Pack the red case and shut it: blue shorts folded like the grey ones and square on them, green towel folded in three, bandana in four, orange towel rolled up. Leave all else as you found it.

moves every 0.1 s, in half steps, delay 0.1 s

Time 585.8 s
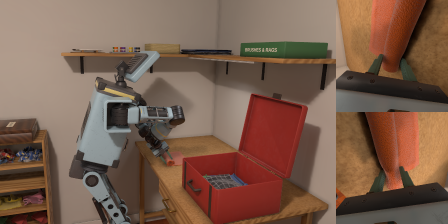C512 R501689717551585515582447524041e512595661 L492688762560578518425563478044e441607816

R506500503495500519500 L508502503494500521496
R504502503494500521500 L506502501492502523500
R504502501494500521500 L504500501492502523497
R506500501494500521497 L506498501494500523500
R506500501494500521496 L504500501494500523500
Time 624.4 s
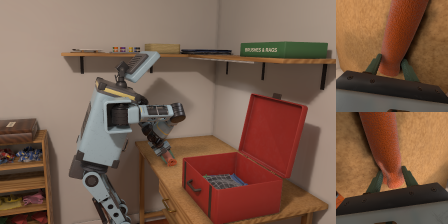C512 R504688717547587514583451525050e512591661 L494687759552584515419554476052e445604815

R508504501495500517497 L508504503494500521496
R508504503495500517500 L510502504494500521500
R510502504495500519500 L508502501494500523497
R512502502494502521497e504492487 L510502502494500523500
R512504502494500523500e504494487 L510502504492500523500
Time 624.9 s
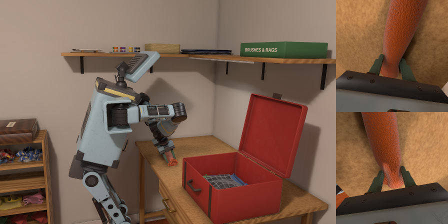C512 R506688718531595509591468526044e514589657 L496688760532594510410534474045e448598814

R508502501494500521500 L510502504492500523500
R506504501494500521500 L508504503494500525500
R508502501494500521500 L510500502494500523500
R506500501496500513500 L506500501496500513497e514488492
R502500500 L502500500499500504509
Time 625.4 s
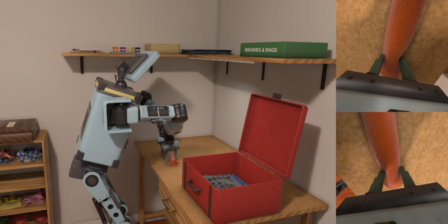C512 R508689718513599504595487528044e515591654 L498688761513599504405514472042e452594812

L500502502500500500500
hold
hold
hold
R500504500500500502506 L500504500500500502505
R502506500500500502511 L500506500500500502510
